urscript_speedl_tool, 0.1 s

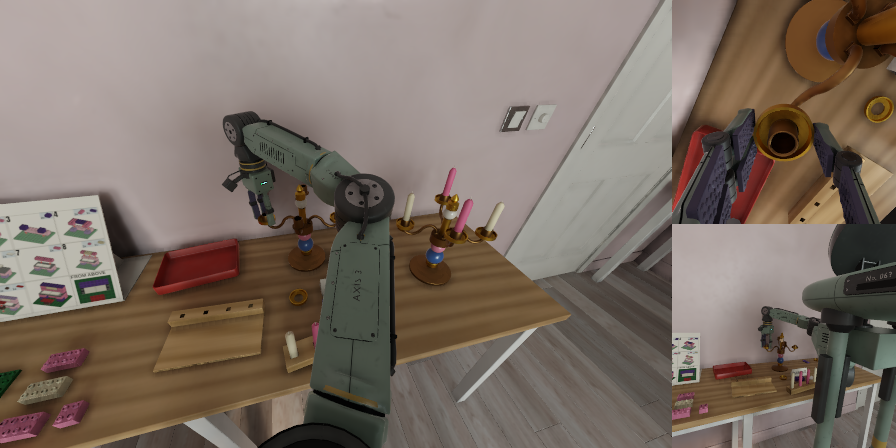R -210 378 554, 2 100 -1, 68 -2 -73, 50. Base. Camera 561, 0 59 80, 100 0 0

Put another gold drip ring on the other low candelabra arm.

speedl(in_tool([-0.003, -0.003, 0.001, 0.00, 0.00, 0.00]), a=5)
rq_move(106)
set_base([0.000, 0.000, 0.00])
